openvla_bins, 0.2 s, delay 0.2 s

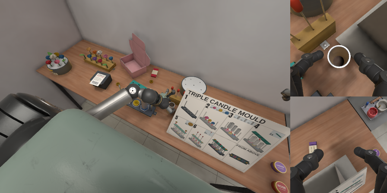R 594 32 458, 53 23 82, 52 67 -52, 52, tips 0 -36 145, 23 103 129, 0 34 146, -23 103 129. L 165 52 745, 64 23 74, 27 82 -49, 52, tips 0 36 145, 23 -100 132, 0 -34 146, -23 -100 132. Base. Head 29 56. Camera 1533, 0 -56 -83

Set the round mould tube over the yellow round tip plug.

128 128 128 128 128 128 107 128 128 128 128 128 128 128 128 128 128 128 128 128 128 128 128 128 128 107 128 128 128 128 128 128 128 128 128 128 128 128 128 128 128 128 128
